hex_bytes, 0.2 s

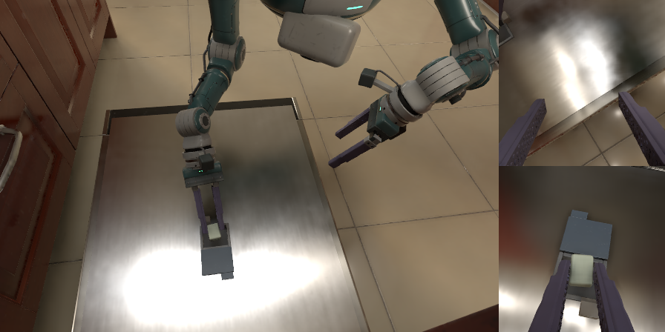R -58 633 308, 19 70 -69, -97 0 -26, 25. L 209 503 433, -47 88 12, 33 4 94, 80. Camera 670, 3 80 60, 100 -4 0

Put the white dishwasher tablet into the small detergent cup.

7EA7FE821800800800BEF800800800800800800000
